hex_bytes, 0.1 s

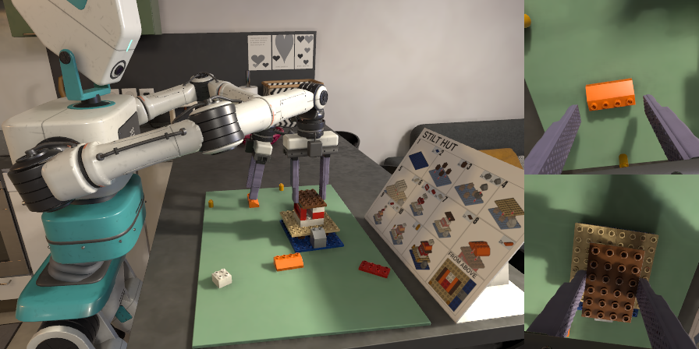R 116 402 858, 1 100 0, 98 -1 20, 63. L -40 459 1032, -21 98 -3, 14 0 -99, 79. Base. Camera 1415, -1 37 93, 100 2 0

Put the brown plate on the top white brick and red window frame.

800800836800800800968800800800800800800617800800800
